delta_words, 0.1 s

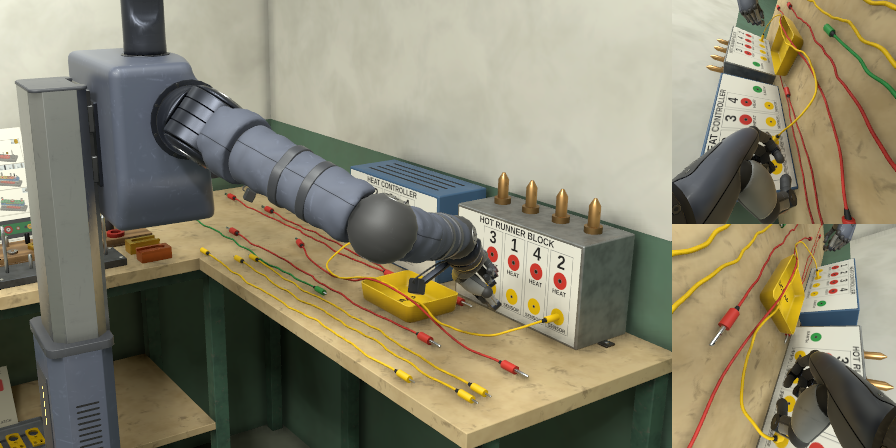R 284 619 1513, 64 77 8, -23 9 97, 7, tips 17 31 107, 18 63 108, 6 44 74, -10 40 66, -21 39 60. L -30 619 2024, 34 83 43, -79 0 61, 8, tips 17 -31 106, 18 -64 108, 6 -43 74, -10 -40 66, -21 -39 60. Base. Camera 1542, 0 29 96, 100 0 0

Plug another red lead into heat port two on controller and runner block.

R left 25 down 2 near 3 tipaway 3 cw 9 tipright 1 open 1t500500500i500500500m500500500r500500500l501500499 L left 34 down 3 away 17 ccw 9 tipright 1 open 1t500500500i500500500m500500500r500500500l500500500 B500500500
